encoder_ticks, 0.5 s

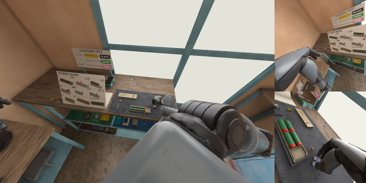R joints -46 44 -1 117 6 -37 52, 307 -473 893, -1 1 -100, 90 -45 -1, 20, tips 16 29 123, 25 65 125, 6 65 125, -13 40 67. L joints 47 64 -28 131 57 -96 61, 538 176 1288, 0 0 -100, -100 0 0, 96, tips 17 13 122, 29 -106 123, 6 -107 125, -18 -107 121. Torso joints 827. Base. Head -44 49. Camera 106 -55 1578, 47 -46 -75, -70 -72 0
1522,2543,2041,3375,2118,1622,2644,20,16,29,123,25,65,125,6,65,125,-13,40,67,2588,2779,1730,3538,2699,950,2745,96,17,13,122,29,-106,123,6,-107,125,-18,-107,121,827,0,0,2048,1544,2605

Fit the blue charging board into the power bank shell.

1538,2526,2026,3348,2100,1634,2641,21,17,28,124,25,66,125,6,66,124,-13,40,66,2589,2778,1729,3538,2699,950,2746,96,17,13,122,29,-106,123,6,-107,125,-18,-107,121,827,0,0,2048,1544,2605
